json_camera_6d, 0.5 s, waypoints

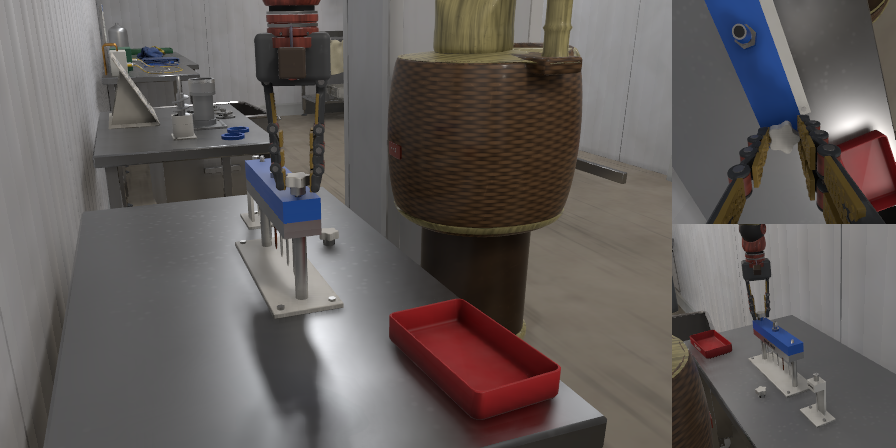R -51 -67 823, 1 95 32, 100 -2 1, 32. Camera 389, -2 -95 -32
{"arm": {"position": [-0.051, -0.067, 0.823], "rotation": [-0.012, -0.319, 0.948, 1.000, -0.017, 0.006], "gripper": 0.032}}

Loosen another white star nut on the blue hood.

{"arm": {"position": [-0.052, -0.067, 0.824], "rotation": [-0.905, -0.126, 0.407, 0.426, -0.297, 0.854], "gripper": 0.028}}
